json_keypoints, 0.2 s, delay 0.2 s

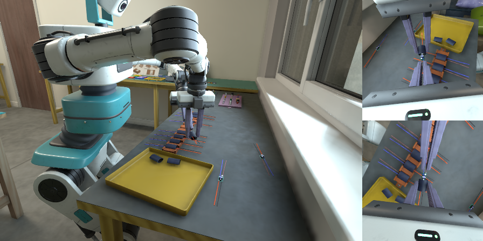R 401 -41 71, -2 10 -99, 99 17 0, 30. L 389 27 70, 15 -69 -71, -98 -22 0, 6. Base. Camera 349 -743 378, 1 94 -34, 100 1 3
{"right": {"points": [402.5, -53.3, 190.5, 375.9, -45.1, 71.1, 425.4, -36.5, 71.2]}, "left": {"points": [371.2, 110.1, 155.3, 376.7, 24.7, 70.3, 401.8, 30.3, 70.2]}, "base": [0.0, 0.0, 0.000]}

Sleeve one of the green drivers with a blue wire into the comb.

{"right": {"points": [402.5, -53.3, 190.5, 377.3, -44.8, 71.1, 424.0, -36.7, 71.2]}, "left": {"points": [372.5, 100.5, 158.8, 377.1, 14.8, 73.8, 404.2, 20.9, 73.7]}}
